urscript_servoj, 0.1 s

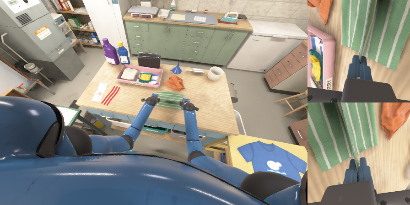R joints -9 8 86 -5 -52 -80, 631 -140 70, 67 4 -74, 74 -1 67, 6. L joints -14 8 85 -9 -51 -75, 626 105 68, 68 -5 -73, -73 1 -68, 2. Torso joints 840. Base. Camera 97 15 851, 52 11 -85, 21 -98 0
servoj([-0.1643, 0.1380, 1.5019, -0.0898, -0.9034, -1.3883]) # right
rq_move(238) # right
servoj([-0.2474, 0.1387, 1.4899, -0.1525, -0.8892, -1.3064]) # left
rq_move(250) # left
set_torso([0.840])
set_base([0.000, 0.000, 0.0000])

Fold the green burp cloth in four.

servoj([-0.1554, 0.1878, 1.5123, -0.0707, -0.9893, -1.4068]) # right
rq_move(255) # right
servoj([-0.2367, 0.1929, 1.4949, -0.1312, -0.9734, -1.3345]) # left
rq_move(255) # left
